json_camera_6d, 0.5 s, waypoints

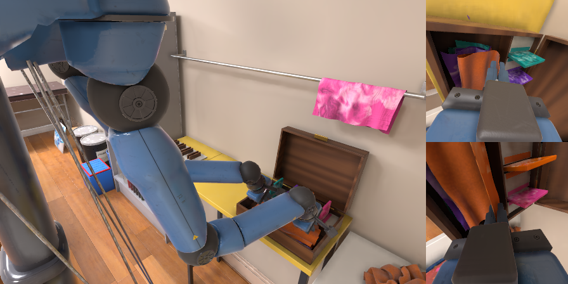R 340 288 845, 42 56 71, 60 -76 25, 6. L 213 227 968, 42 56 71, 60 -76 25, 6. Base. Camera 693, 1 -90 -44
{"right": {"position": [0.340, 0.288, 0.845], "rotation": [-0.682, -0.324, 0.656, 0.601, -0.759, 0.250], "gripper": 0.006}, "left": {"position": [0.213, 0.227, 0.968], "rotation": [-0.680, -0.327, 0.656, 0.604, -0.758, 0.247], "gripper": 0.006}, "base": [0.000, 0.000, 0.000]}

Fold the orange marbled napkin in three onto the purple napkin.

{"right": {"position": [0.316, 0.305, 0.828], "rotation": [-0.681, -0.323, 0.657, 0.601, -0.759, 0.250], "gripper": 0.000}, "left": {"position": [0.188, 0.244, 0.951], "rotation": [-0.680, -0.327, 0.656, 0.603, -0.758, 0.248], "gripper": 0.000}, "base": [0.000, 0.000, 0.000]}
